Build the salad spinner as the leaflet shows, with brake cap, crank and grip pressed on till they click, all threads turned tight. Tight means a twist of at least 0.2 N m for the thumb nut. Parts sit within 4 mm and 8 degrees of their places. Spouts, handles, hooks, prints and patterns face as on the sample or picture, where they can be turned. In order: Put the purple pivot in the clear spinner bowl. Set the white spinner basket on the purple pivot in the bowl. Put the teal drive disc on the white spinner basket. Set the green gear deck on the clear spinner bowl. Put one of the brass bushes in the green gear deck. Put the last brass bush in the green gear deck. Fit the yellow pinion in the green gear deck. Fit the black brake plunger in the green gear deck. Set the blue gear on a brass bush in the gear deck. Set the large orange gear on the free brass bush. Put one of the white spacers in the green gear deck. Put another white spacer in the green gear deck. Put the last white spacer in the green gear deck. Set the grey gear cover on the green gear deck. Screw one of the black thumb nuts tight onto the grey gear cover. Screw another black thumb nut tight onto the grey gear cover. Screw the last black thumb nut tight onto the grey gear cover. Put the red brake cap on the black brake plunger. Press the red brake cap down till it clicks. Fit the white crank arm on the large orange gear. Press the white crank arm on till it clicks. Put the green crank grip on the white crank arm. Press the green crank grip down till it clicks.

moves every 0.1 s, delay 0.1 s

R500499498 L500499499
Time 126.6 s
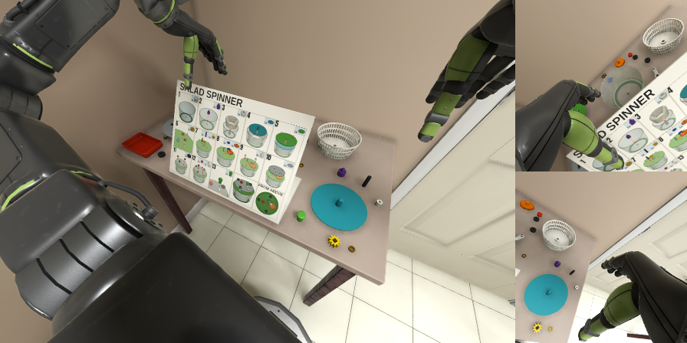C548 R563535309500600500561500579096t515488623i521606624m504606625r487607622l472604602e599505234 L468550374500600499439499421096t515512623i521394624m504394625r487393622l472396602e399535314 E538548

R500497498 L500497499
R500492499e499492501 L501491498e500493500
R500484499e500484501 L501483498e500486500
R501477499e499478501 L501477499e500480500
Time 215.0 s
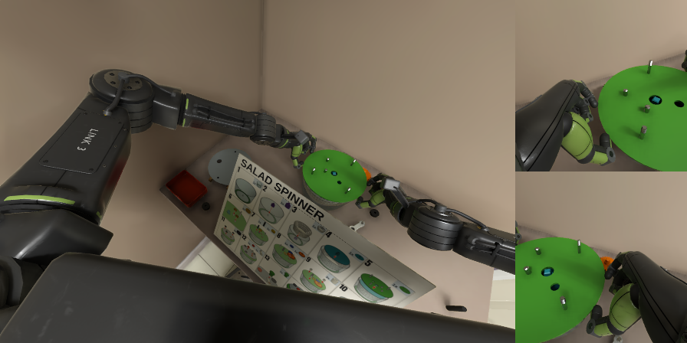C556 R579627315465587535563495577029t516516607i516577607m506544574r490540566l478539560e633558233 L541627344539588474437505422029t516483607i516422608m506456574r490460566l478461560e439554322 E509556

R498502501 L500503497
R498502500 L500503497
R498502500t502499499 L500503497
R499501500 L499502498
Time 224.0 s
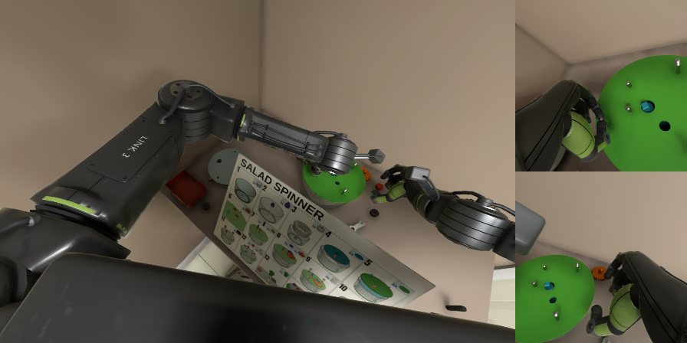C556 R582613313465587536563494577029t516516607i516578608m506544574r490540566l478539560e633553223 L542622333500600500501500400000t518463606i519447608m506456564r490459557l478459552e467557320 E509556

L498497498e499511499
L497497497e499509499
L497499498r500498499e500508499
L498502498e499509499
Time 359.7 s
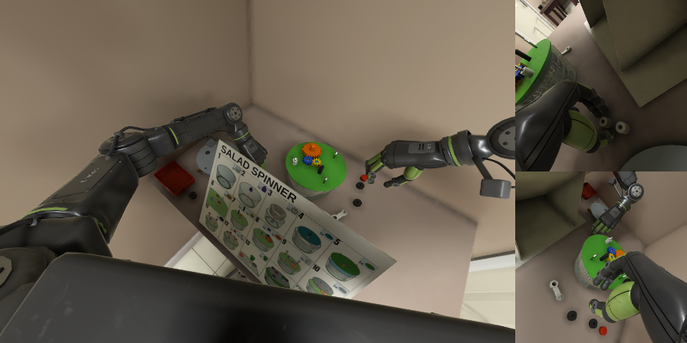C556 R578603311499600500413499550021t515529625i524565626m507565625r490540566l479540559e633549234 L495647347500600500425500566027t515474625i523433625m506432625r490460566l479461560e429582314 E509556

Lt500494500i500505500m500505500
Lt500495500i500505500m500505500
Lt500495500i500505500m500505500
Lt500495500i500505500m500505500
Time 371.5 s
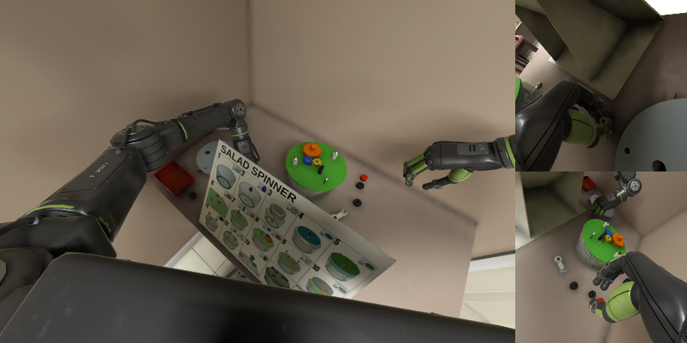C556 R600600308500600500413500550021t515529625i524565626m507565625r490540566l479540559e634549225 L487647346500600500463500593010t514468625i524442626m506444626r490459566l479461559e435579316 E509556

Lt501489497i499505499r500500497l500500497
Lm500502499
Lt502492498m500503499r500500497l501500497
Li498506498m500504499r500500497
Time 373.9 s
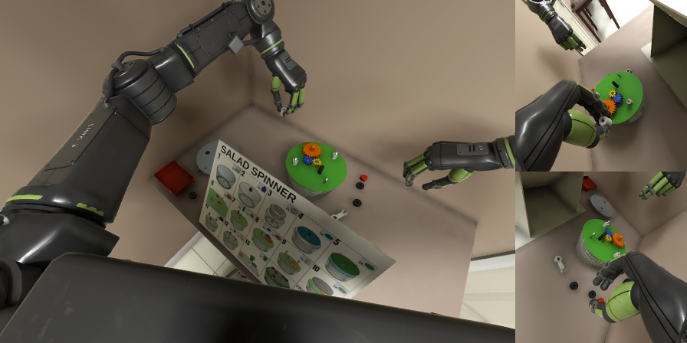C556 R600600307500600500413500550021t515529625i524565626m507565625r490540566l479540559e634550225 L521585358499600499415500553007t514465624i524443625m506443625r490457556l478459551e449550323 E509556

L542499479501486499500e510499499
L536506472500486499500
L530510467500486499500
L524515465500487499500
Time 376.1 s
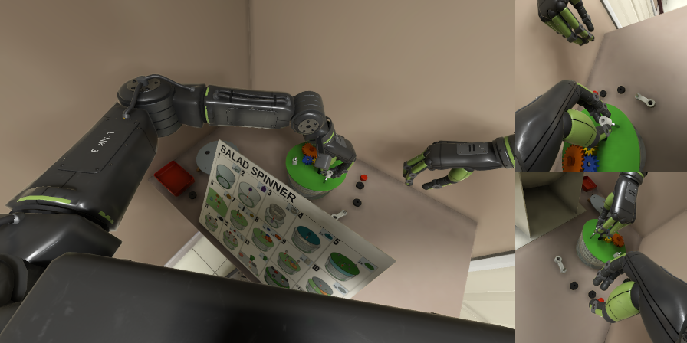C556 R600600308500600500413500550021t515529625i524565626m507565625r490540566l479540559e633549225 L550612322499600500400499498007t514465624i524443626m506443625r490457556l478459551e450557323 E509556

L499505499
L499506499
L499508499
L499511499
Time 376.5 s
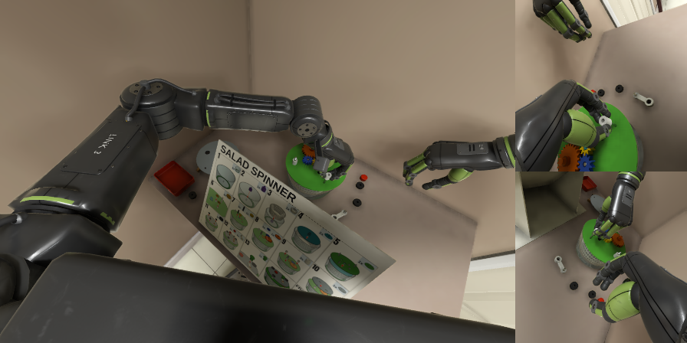C556 R600600308500600500413500550021t515529625i524565626m507565625r490540566l479540559e633549225 L550615321499600499400499498007t514465624i524443626m506443625r490457556l478459551e450559322 E509556

L499513499
L499510499
L499505499
L499503499e501499500
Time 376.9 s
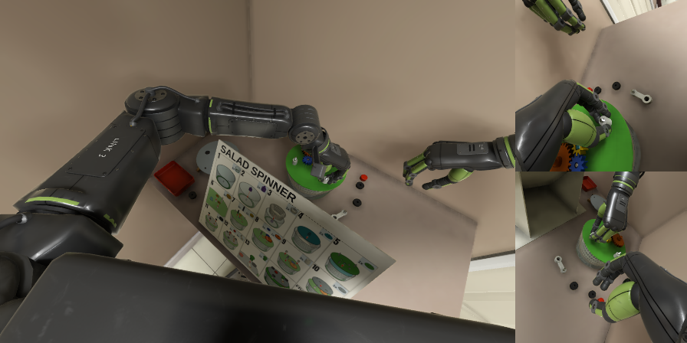C556 R600600308500600500413500550021t515529625i524565626m507565625r490540566l479540559e633549225 L550620321499600499400499498007t514465624i524443625m506443625r490457556l478459551e451562322 E509556

L499503499
hold
hold
hold
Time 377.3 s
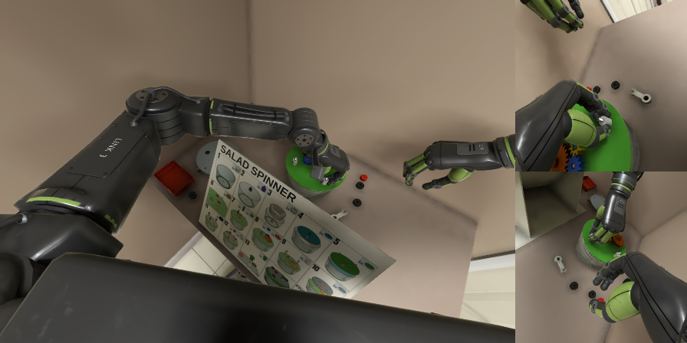C556 R600600308500600500413500550021t515529625i524565626m507565625r490540566l479540559e633549225 L550621321499600499400499498007t514465624i524443625m506443625r490457556l478459551e451562322 E509556

Lt502494498i500503499m500502499
Lt500501500i500501500m500501500
Lt500502500i500498500m500498500
Lt500504500i500496500m500496500
Lt500506500i500492500m500493500r500501502l500501501
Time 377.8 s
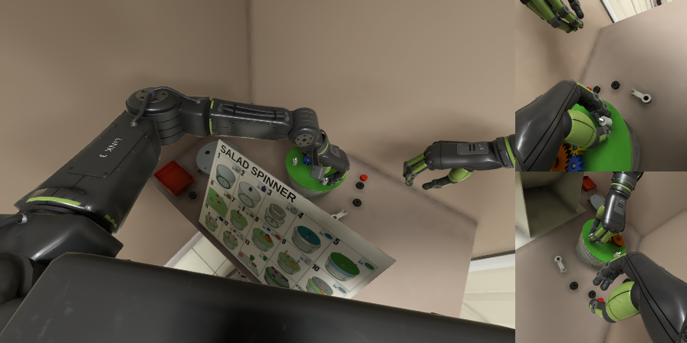C556 R600600308500600500414500550021t515529625i524565626m507565625r490540566l479540559e633549225 L550621321499600499400499498010t514467625i524442626m506443625r490457556l478459551e451562322 E509556

Lt501504500i499494500m500493500r500503503l500502505
Lm500496500r500501505
Lr500501503
L498497499r500500502l501500502
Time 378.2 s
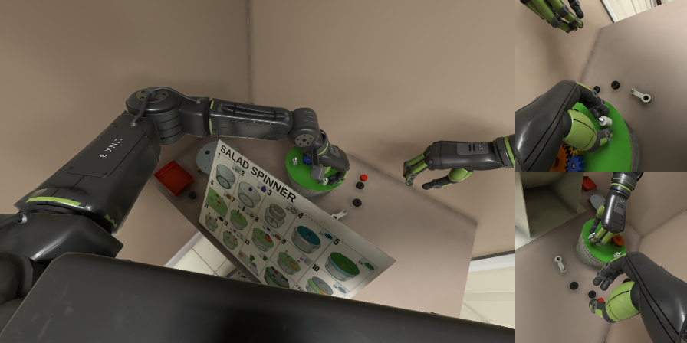C556 R600600308500600500413500550021t515529625i524565626m507565625r490540566l479540559e633549225 L550621321499600499400499498022t515472624i523435626m506435625r490459559l478461555e451562322 E509556

L498494499r500500502l501500502
L499489499r500500502
L499484499r500500502l500500502
L499479500r500500502l500500502
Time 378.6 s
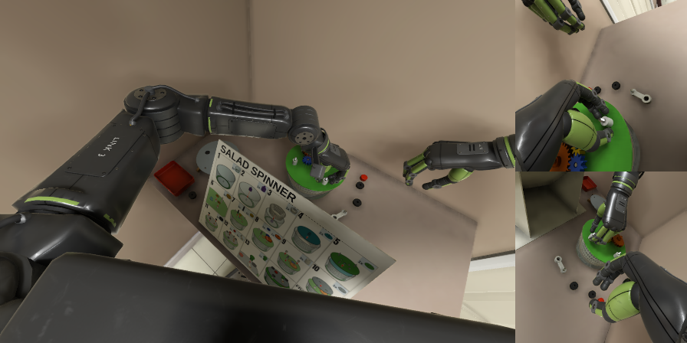C556 R600600308500600500413500550021t515529625i524565626m507565625r490540566l479540559e633549225 L550619321499600499400499498022t515472624i523435626m506435625r490459562l479461557e451561322 E509556

L499476500r500500502
L499478499r500500502
L499483498
L499489498r500501501
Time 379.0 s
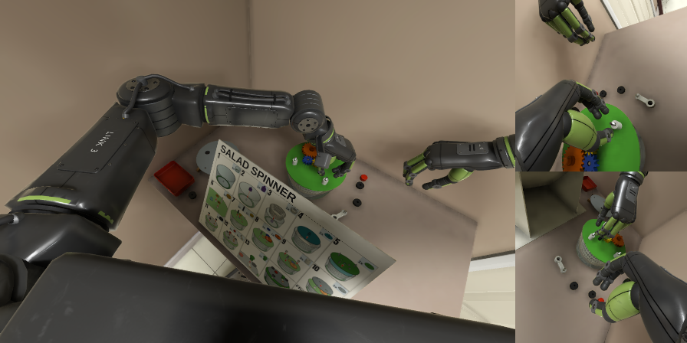C556 R600600308500600500413500550021t515529625i524565626m507565625r490540566l479540559e633549225 L550610322499600499400499498022t515472624i523435626m506435625r490459565l478461559e450556323 E509556

hold
hold
hold
Lt500501500i501498500m500501500
Lt500509502i500488502m499507496
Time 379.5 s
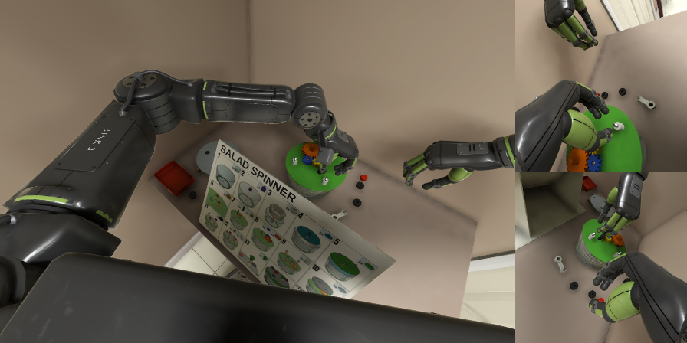C556 R600600308500600500414500550021t515529625i524565626m507565625r490540566l479540559e633549225 L550608321499600499400499498022t515472624i523435626m506435625r490460566l478461559e450555323 E509556

Lt500523502i497474502m499520476
Lt500533499i493467498m500521459
Lt500530497i494474496m501511463
Li495486496m501500477
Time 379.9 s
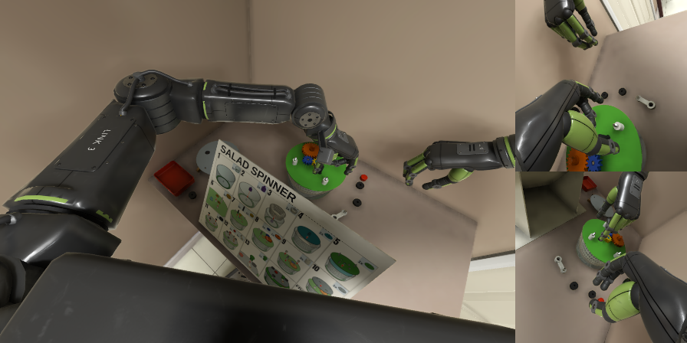C556 R600600308500600500413500550021t515529625i524565626m507565625r490540566l479540559e633549225 L550608321499600499400499498054t515499626i519403626m506457591r490460566l478461559e450555323 E509556

Lm500499490
Lm500500495
hold
hold
Rt500498500i499503500m499498499
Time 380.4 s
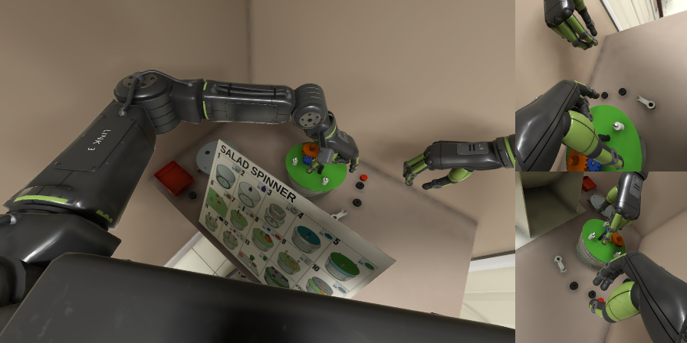C556 R600600308500600500413500550021t515529625i524565626m507565625r490540566l479540559e633549225 L550608321499600499400499498071t515512623i515395623m506457574r490460566l478461559e450555323 E509556

Rt500488502i498514503m499489491
Rt500473501i496528501m499479473
Rt500466499i495533498m500483463
Rt500472497i494525496m501494465
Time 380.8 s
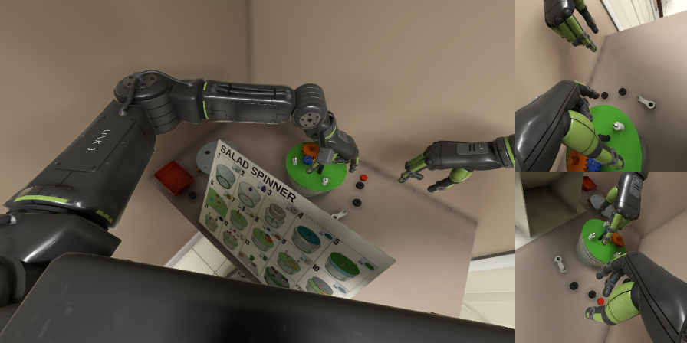C556 R600600308500600500413500550042t515510626i521587628m505547605r490540566l479540559e633549225 L550608321499600499400499498071t515512623i515395623m506457574r490460566l478461559e450555323 E509556

Ri495512497m501499478
hold
Rm500499496
hold
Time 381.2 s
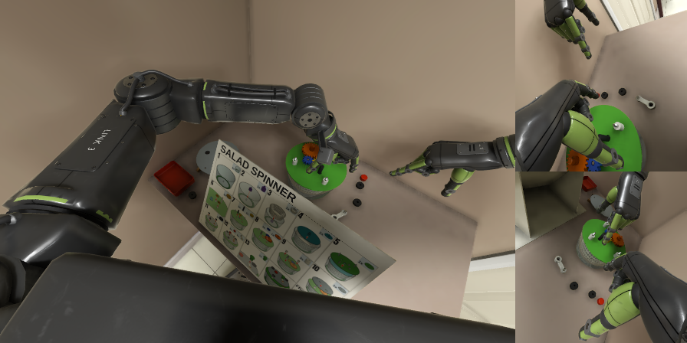C556 R600600308500600500413500550070t515489623i515604624m506544576r490540566l479540559e633549225 L550608321499600499400499498071t515512623i515395623m506457574r490460566l478461559e450555323 E509556

Rt501510501i500495501 L499498500t500490501i499510502
Rt501516500i500488501 L499494500t500484500i499519497
R498499500t500514497i500489500 L499489499t500486498i500516495
R494498505500501500500t500511492i500493498 L498480499t500489492i501514485
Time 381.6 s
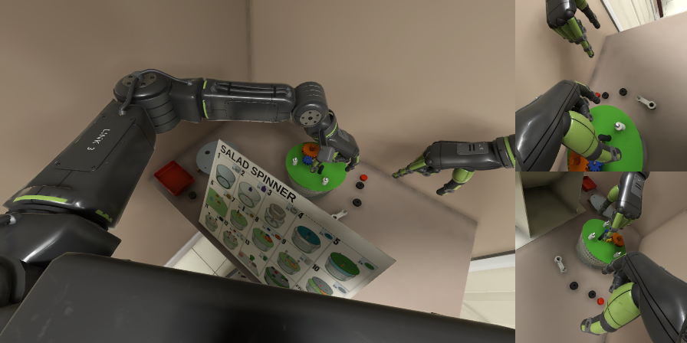C556 R600600308500600500413500550053t516501624i515593627m506544574r490540566l479540559e633549225 L550606322499600499400499498050t515499624i515411623m506457574r490460566l478461559e450555323 E509556

R489497513499503501500t500512485i499491488 L496473500500499499500t500488485i501510486e498483501
R481496524498505501500i500488482 L489470504499496499500t501490486i500504493
R473496532498507501500t500505491i501491485 L480474508499492500500t500496492i500502497
R467496537498509501500t500506496i500497498m500500499 L470483514498488500500t499498499i500502499
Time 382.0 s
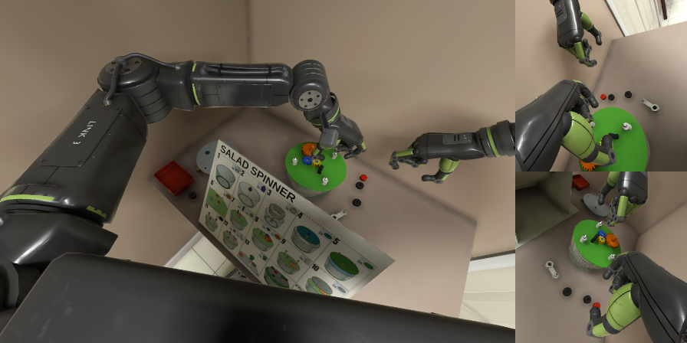C556 R594599316499600498416500555031t516515609i515579611m506544574r490540566l479540559e633549232 L547596323500600499400500494030t516485609i516422609m506457574r490460566l478461559e448549323 E509556

R464497538498510502500t499501499i500500499m500500499e492494542 L462491518497485499500t500492500i502509497m500500498r500500498l501500499
R463498537499509502500t500500499m500500501e490493541 L457498519497483499500t500497499i500502499m500500499r500499500l501500500
R462499536499509502500t500498500m500500501e487492541 L457502520497483499500t501501498i500497500m500500501r500500501l500500501
R461500533499509502500i500500499 L457504520497483499500
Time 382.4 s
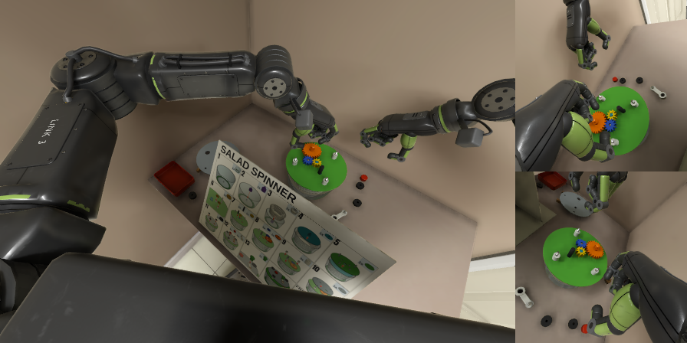C556 R579599332495600495425500566029t516517607i516577608m506544574r490540566l479540559e630546249 L531593330502600495404500471024t516480608i517427607m506457573r490460565l479461559e433546321 E509556

R459500531499510502500 L457505519497483499500
R458500530499510502500 L457506519498483499500t500501500e465502488
R456501528499509502500 L457508520498483499500e465501486
R455502526499509502500 L457511520498483498500
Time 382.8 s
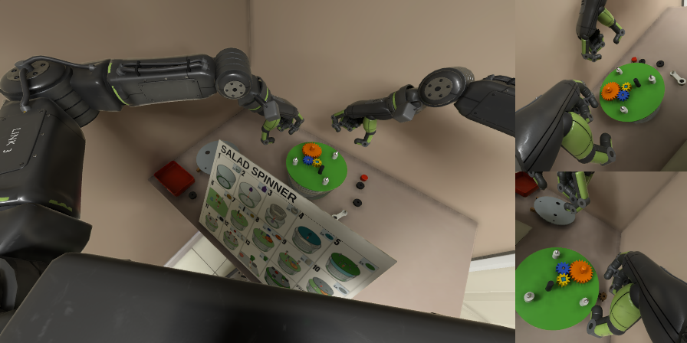C556 R562599346491599493435500576029t516516607i516577608m506544575r490540566l479540559e623544266 L514596339506600492415501448028t516483607i516423607m506457575r490460566l478461560e417548317 E509556

R454502524499509503500 L458515519498483498500
R453502522499509503500e470495534 L458519518498483498500
R452503519499510502500e468493532 L459521517498483498500
R452503517499510502500e466494530 L458523515498483497500
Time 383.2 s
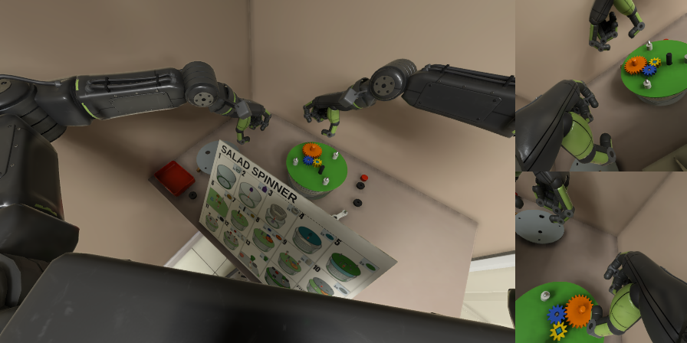C556 R542601357487599492446499584029t516516607i516577608m506544575r490540566l479540559e612542281 L496603348511599491431501428029t516483607i516423607m506457575r490460566l478461560e403551310 E509556

R451504515499509503500e464497528 L458524513498483497500
R451507512500509503500e463497525 L458524511499483498500
R452510510500510503500 L458522510499483498500
R455517507500510503500 L458521508499483497500
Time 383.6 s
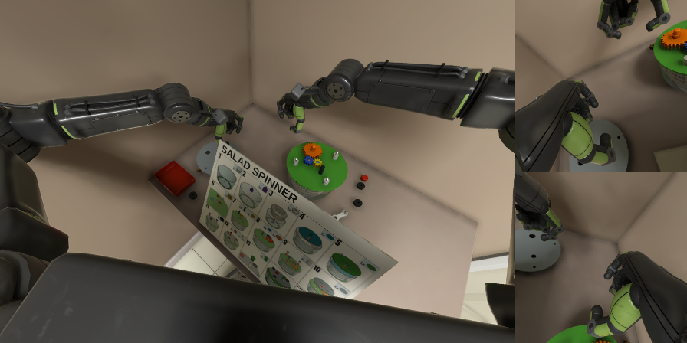C556 R521604363482598493458499591029t516516607i516577608m506544575r490540566l479540559e597539293 L478614354517598492452501412029t516483607i516423607m506457575r490460566l478461560e392555301 E509556

R458524505499509503500 L458520507499483497500
R462531503499509503500 L459520506500483498500
R465536502500510504500e467523513 L460521506500482498500
R468539501500510504500e467526510 L462522505500483497500e495502491
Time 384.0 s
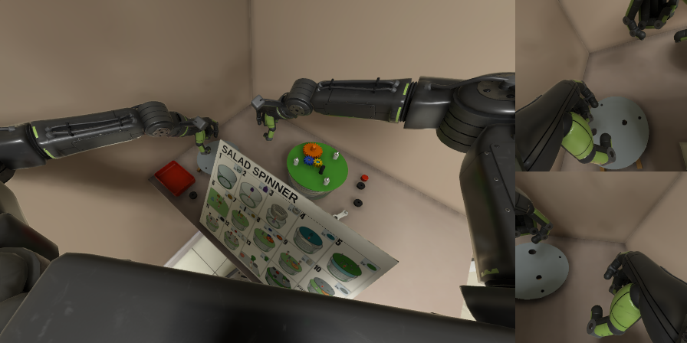C556 R503615366477597494471499596029t516516607i516577608m506544575r490540566l479540559e582544301 L460623357523597496476502403029t516483607i516423607m506457575r490460566l478461560e384559291 E509556

R471540500500510503500e468530507 L463524505500483497500e491505486
R474541499500509503500e470534504 L465526504500484497500
R477536499501508503500e473532501 L469525503500485497500
R484529498500506502500 L479520503501488498500
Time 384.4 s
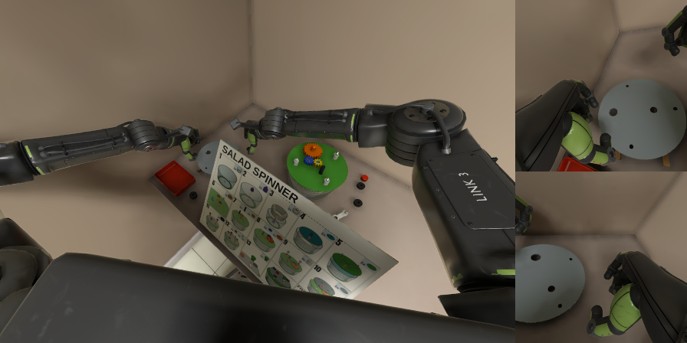C556 R490633367472596497484498599029t516516607i516577608m506544575r490540566l479540559e568557305 L445635360528596502501501400029t516483607i516423607m506457575r490460566l478461560e380561284 E509556

R491519498500505502500 L487513501501492499500
R497508499 L495505500
hold
L501499499500500501500
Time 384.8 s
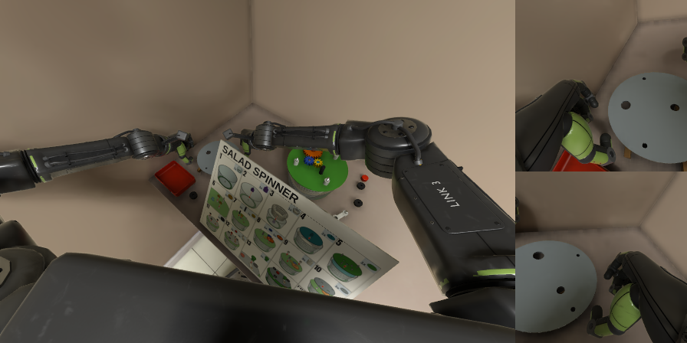C556 R486641367470595499490498599029t516516607i516577608m506544575r490540566l479540559e563565304 L440640361530595505510502401029t516483607i516423607m506457575r490460566l478461560e380564282 E509556

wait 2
L501498499
hold
L502498499
R502499498 L503497499
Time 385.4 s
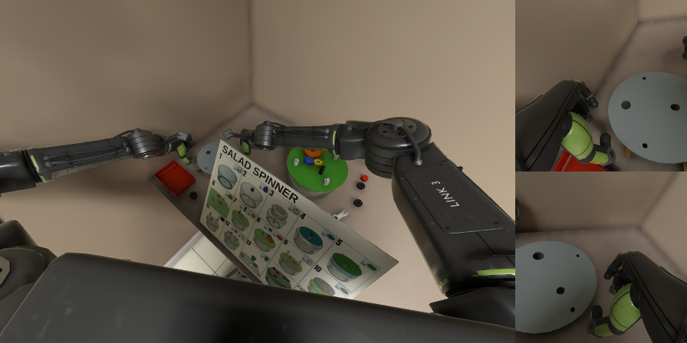C556 R486641367470595499490498599029t516516607i516577608m506544575r490540566l479540559e562565304 L440640361529596505510502401029t516483607i516423607m506457575r490460566l478461560e380564283 E509556

hold
R502499499
L501499498
hold
hold
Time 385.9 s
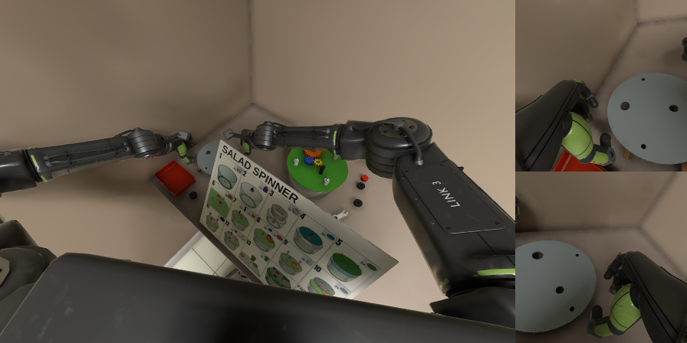C556 R487641367470595499490498599029t516516607i516577608m506544575r490540566l479540559e563565304 L440639361529596505510502401029t516483607i516423607m506457575r490460566l478461560e380564283 E509556

L501499499e501496503
Le502489507
Le503486509
Le503487508
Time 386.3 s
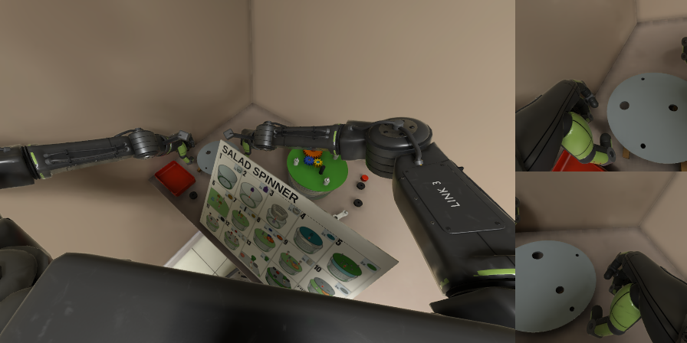C556 R487641367470595499490498599029t516516607i516577608m506544575r490540566l479540559e563565304 L440639361529596505511502401029t516483607i516423607m506457575r490460566l478461560e380562284 E509556

Le503489507
Le504489508
Le504488508
hold
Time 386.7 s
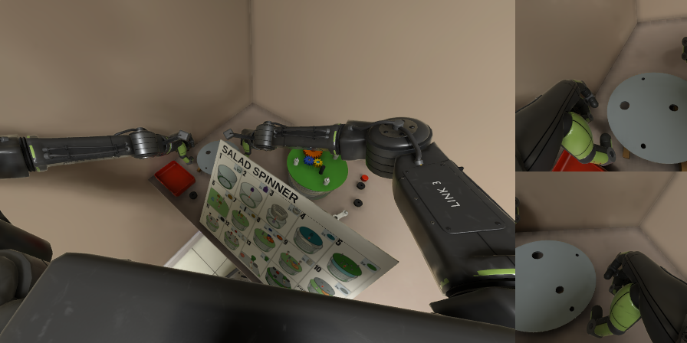C556 R487641367470595499490498599029t516516607i516577608m506544575r490540566l479540559e563565304 L440639361529596505511502401029t516483607i516423607m506457575r490460566l478461560e381556287 E509556

L501498499e502496503
Le502498503
hold
hold
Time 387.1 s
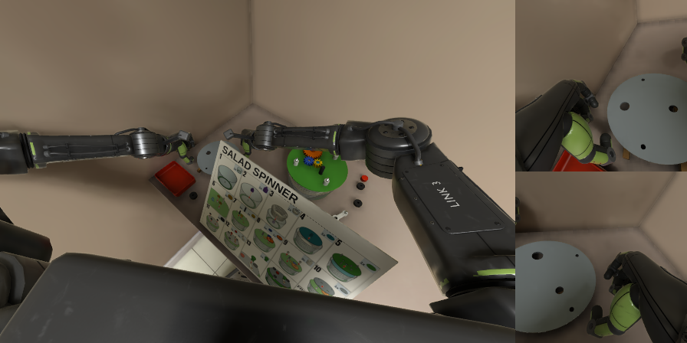C556 R487641367470595499490498599029t516516607i516577608m506544575r490540566l479540559e563565304 L440639361529596505511502401029t516483607i516423607m506457575r490460566l478461560e382554288 E509556

hold
Re496496501
Re494490502
Re491486503
